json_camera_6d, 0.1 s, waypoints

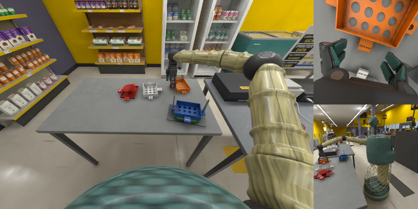R 121 -183 908, 0 71 71, 20 69 -69, 100. Base. Head -1 45. Camera 568, 0 -71 -71
{"arm": {"position": [0.121, -0.183, 0.908], "rotation": [0.980, -0.136, 0.142, 0.197, 0.694, -0.693], "gripper": 0.100}, "base": [0.000, 0.000, 0.000], "head": [-0.009, 0.784]}

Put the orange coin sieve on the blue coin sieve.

{"arm": {"position": [0.124, -0.182, 0.912], "rotation": [0.980, -0.136, 0.142, 0.197, 0.694, -0.693], "gripper": 0.100}, "base": [0.000, 0.000, -0.001], "head": [-0.007, 0.784]}
